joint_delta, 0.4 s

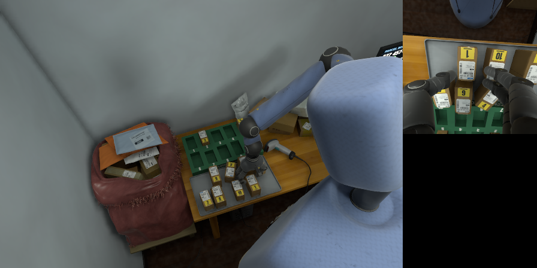R joints 79 38 -114 123 -69 -24 96, 517 -160 872, 1 0 -100, 24 97 0, 60, tips 0 -42 177, 15 41 178, -15 40 178. Torso joints 878. Base. Camera 11 277 2034, 59 -24 -77, -50 -86 -11

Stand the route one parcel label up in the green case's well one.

R496502498513495496511501t500499500i500500500m500500500 B500500500
